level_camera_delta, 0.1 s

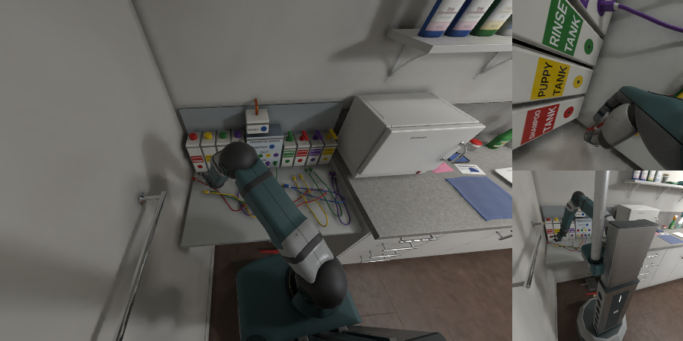R -305 746 608, -86 21 47, 38 88 29, 13, tips 15 27 125, 15 67 126, 6 44 74. Base. Head -10 49. Camera 1661, 0 76 65, 100 0 0

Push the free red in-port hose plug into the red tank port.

R498496494518479485499t500500500i500500500m500500500 B500500500 E499500
